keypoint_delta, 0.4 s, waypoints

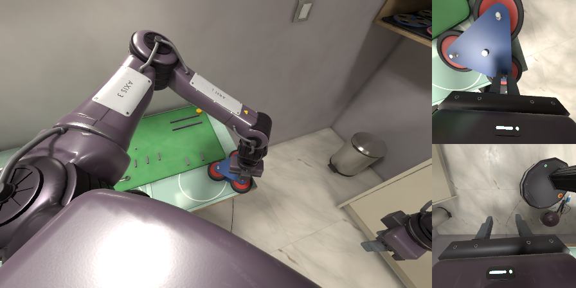R 408 501 55, -1 100 0, -91 0 -42, 50. L 102 619 282, 0 100 0, 99 0 -15, 12. Base. Head 30 54. Camera 1475, 0 81 59, 100 0 0

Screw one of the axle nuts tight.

R500500500 L501500499476500488521500514 B500500500 E500500
